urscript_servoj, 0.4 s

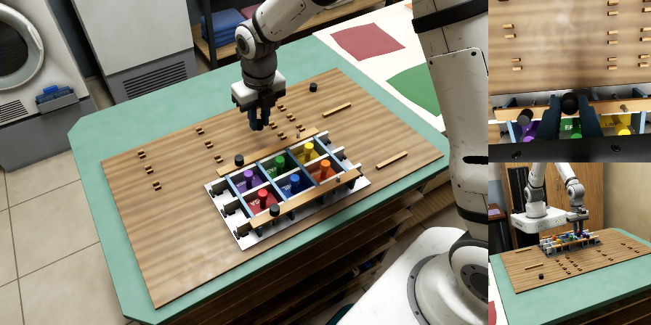R joints 4 31 106 0 42 8, 583 -34 128, 1 0 -100, -21 -98 0, 21. Torso joints 564. Base. Camera 119 373 719, 51 -39 -77, -65 -76 -5
servoj([0.0649, 0.5491, 1.8420, 0.0025, 0.7393, 0.1459])
rq_move(207)
set_torso([0.564])
set_base([0.000, 0.000, 0.0000])

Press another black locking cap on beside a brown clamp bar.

servoj([0.2077, 0.4767, 1.9802, -0.0030, 0.6769, 0.0081])
rq_move(231)
